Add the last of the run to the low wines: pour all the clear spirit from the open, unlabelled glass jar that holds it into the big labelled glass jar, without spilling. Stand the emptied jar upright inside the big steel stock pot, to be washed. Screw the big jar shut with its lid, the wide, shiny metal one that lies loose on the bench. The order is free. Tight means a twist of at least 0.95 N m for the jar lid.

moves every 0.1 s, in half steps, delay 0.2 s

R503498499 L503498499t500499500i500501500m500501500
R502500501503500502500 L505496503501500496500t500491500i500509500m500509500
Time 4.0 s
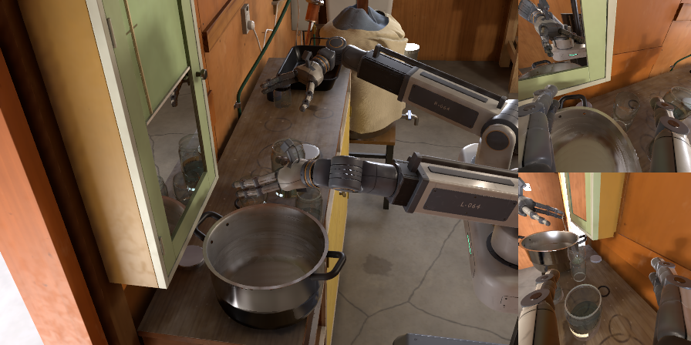C534 R507681599431527433428487568126t500425646i512574647m488574647e569669625 L490681503427536558563503577126t500575645i512426647m488426647e558666469

R502504508508500503500 L509496508500500490500t500491502i500503501m500503501
R500512517517498504500 L519494518499500477500t500484504i500512503m500512503
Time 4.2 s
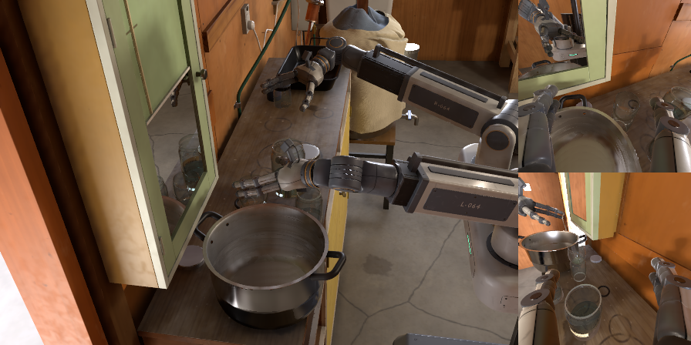C534 R507681599431527433428487568126t500425646i512574647m488574647e569669625 L490681503427536558563503577126t500574646i512427647m488427647e558666469

R500522529527498506500 L530494530497498464500t500498499i500504499m500504499
R501530537536496507500 L541496540495492453500i500502499m500502499
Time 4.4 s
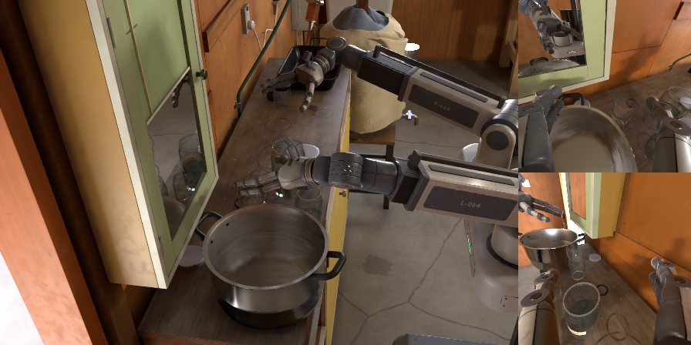C534 R507681600431528434428484568126t500425646i512574647m488574647e569669625 L491681504429540558563501577119t500567647i512431647m488431647e558665470

R503536546543496508500 L547500549492488448500t500504497i500499498m500499498
R504536551546494507500 L550508551487482448500t500499499i500501499m500501499
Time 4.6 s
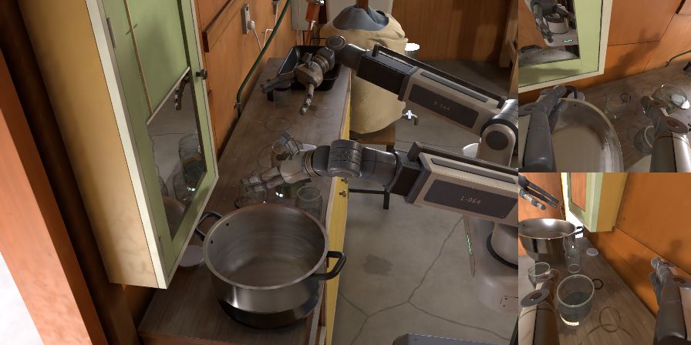C534 R507684603431533436428475565126t500425646i512574647m488574647e569668627 L494681508434550557562493578108t500563647i512437648m488437648e558661472

R506536552546492507500 L552514555483476450500t500488502i500510501m500510501
R506536552546490507500 L556524557481468456500t500499500i500501500m500501500
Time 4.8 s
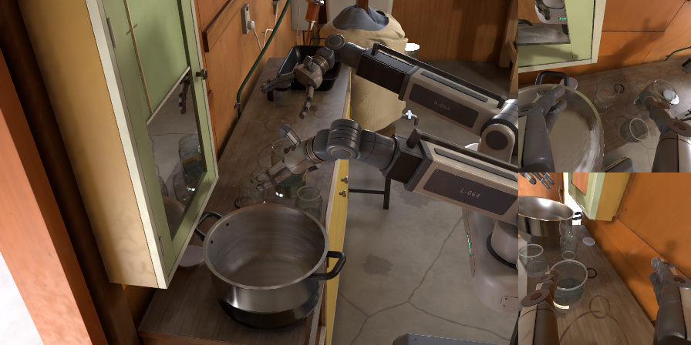C534 R507689608431541440428464559126t500425646i512574647m488574647e569668628 L499681513442563552556485581112t500565646i512436647m488436647e557655478

R507536553544490506500 L557534558478462461500
R510532553544490503500 L559544559477458470500
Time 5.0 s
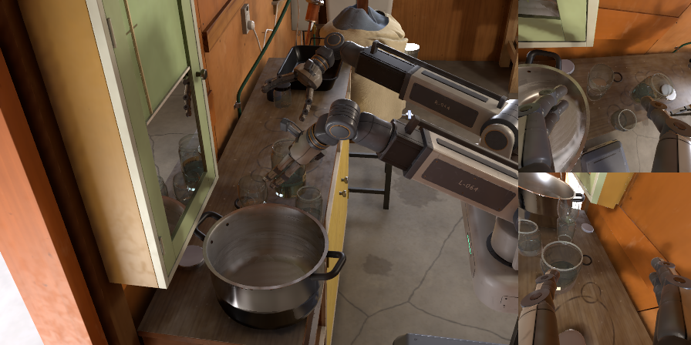C534 R508693613432548445427453550126t500425646i512574647m488574647e569668631 L504684518449575542545481587101t500559647i512441647m488441647e557650486

R512528549539490503500 L559552562473454479500
R510520538532490502500 L561562563474450492500
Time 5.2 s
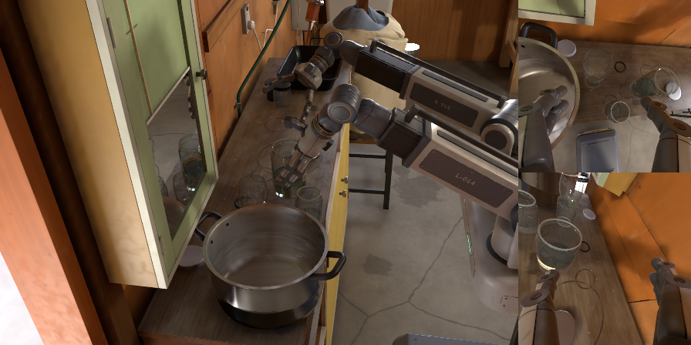C534 R508697619433555450426445539126t500425646i512574647m488574647e568668633 L510688523454583530530484594106t500562646i512439647m488439647e559648496

R506514526522494500500 L562572561474448502500
R504506512513498499500 L562580559479448513500
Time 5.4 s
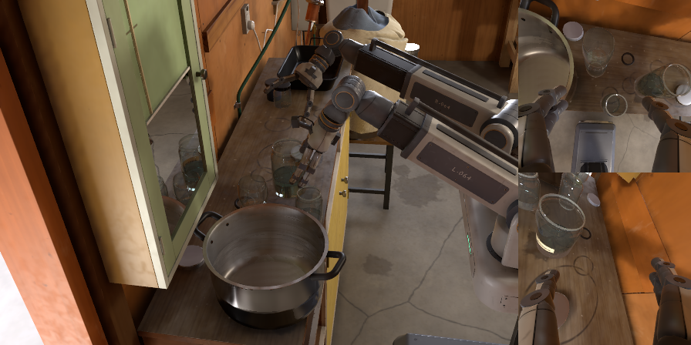C534 R510700624434560455426440529126t500425646i512574647m488574647e568667635 L516694529455588514514491599108t500563646i512438647m488438647e562650508

L558586556483450522500
L555586551489456531500
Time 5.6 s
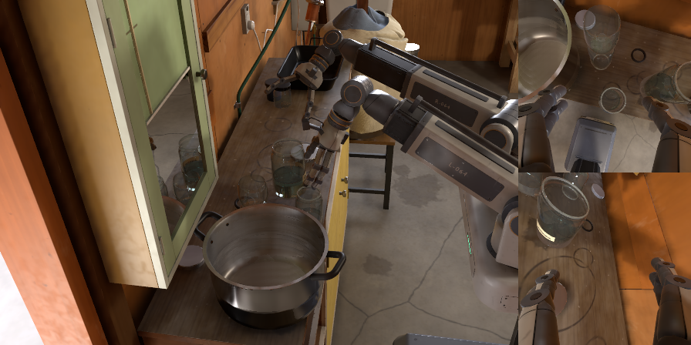C534 R510701626435563458425438523126t500425646i512574647m488574647e568667636 L522701535452588498496500600108t500563646i512438647m488438647e569655520

L549584545494462534500
L540568534497470529500
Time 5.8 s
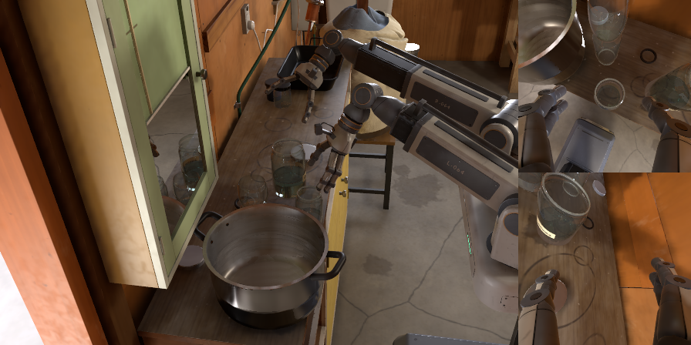C534 R510701627435564459425438522126t500425646i512574647m488574647e568667636 L527710541446583485479504598108t500563646i512438647m488438647e576664531

L526546522499480519500
L514522512500490510500
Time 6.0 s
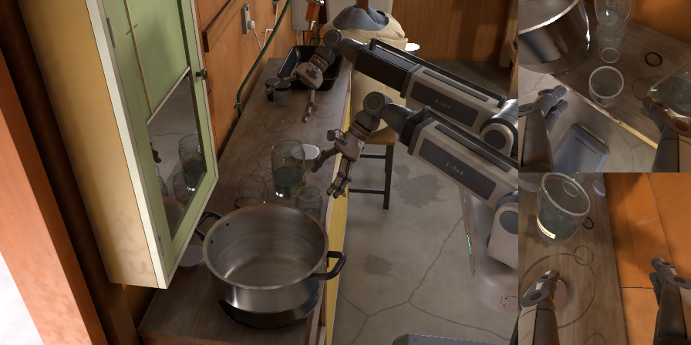C534 R510701627435564459425438523126t500425646i512574647m488574647e568667635 L532718545438575476467503594108t500563646i512438647m488438647e584674539

hold
L503500499
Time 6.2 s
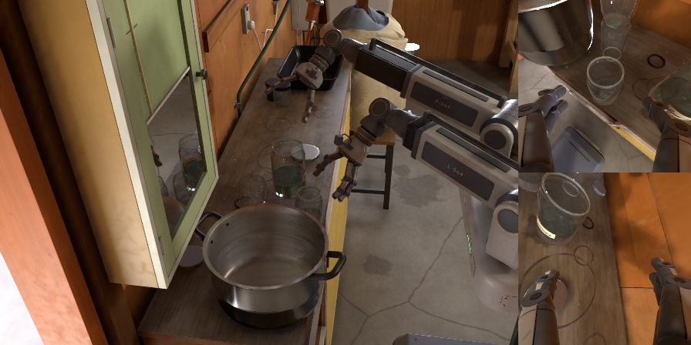C534 R510701627435564459425438523126t500425646i512574647m488574647e568667635 L534722547435571472461501592108t500563646i512438647m488438647e588681543

hold
hold
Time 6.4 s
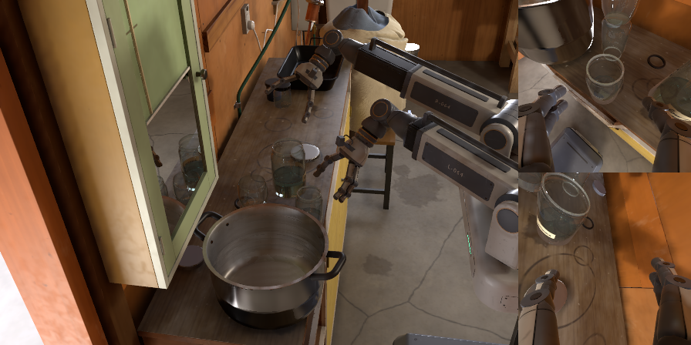C534 R510701627435564459425438523126t500425646i512574647m488574647e568667635 L534723547435571472461500592108t500563646i512438647m488438647e588682544

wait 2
R502496497 L502496497
hold
R502494497
